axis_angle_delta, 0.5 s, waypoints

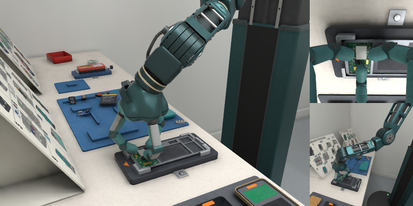R 484 81 24, 1 -1 -100, -72 70 -1, 24, tips 0 -21 137, 18 10 136, -17 10 136. Base. Camera 807 496 369, -59 -70 -40, -76 65 0

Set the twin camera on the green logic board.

position: -0.1 0.0 2.7; rotation: 0.92 0.40 -0.03 0.4; gripper: 2.5; thumb: 0.0 0.0 0.0; index: 0.0 0.0 0.0; middle: 0.0 0.0 0.0
base: 0.0 0.0 0.0
